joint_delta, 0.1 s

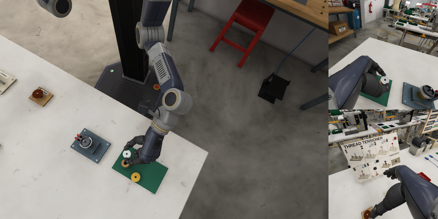R joints -4 7 21 143 1 -103 50, 394 -254 279, 44 40 -80, 59 -80 -7, 96, tips 15 -12 123, 21 106 124, 4 106 125, -13 107 122, -28 104 102. L joints -25 9 60 93 39 -65 -2, 515 260 100, 30 -64 -71, -90 -43 0, 10, tips 15 -29 125, 15 -64 126, 7 -44 68, -10 -40 60, -21 -40 55. Torso joints 657. Base. Camera 571 343 724, -36 -3 -93, -33 94 9

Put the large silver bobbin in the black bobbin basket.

R500500500500500500500500 L414452458558463559635490t501488497i501511497m500500497r500499499l500499498 B500500500
